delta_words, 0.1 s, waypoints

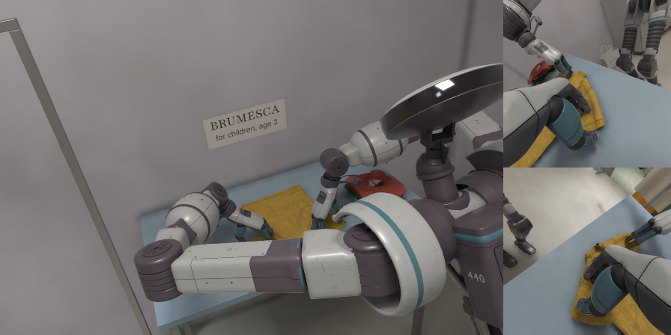R 166 998 1143, 29 94 19, -79 34 -51, 46, tips 21 25 153, 29 91 154, 6 91 154. L -123 1007 1085, 1 100 -1, -100 1 -5, 46, tips 21 -25 153, 30 -91 155, 6 -91 155. Base. Camera 1030, -7 53 85, 99 13 0

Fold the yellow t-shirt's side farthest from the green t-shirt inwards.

R down 1 open 1t500500500i500501500m500501500 L down 4 close 1t500500500i500499500m500499500 B500500500
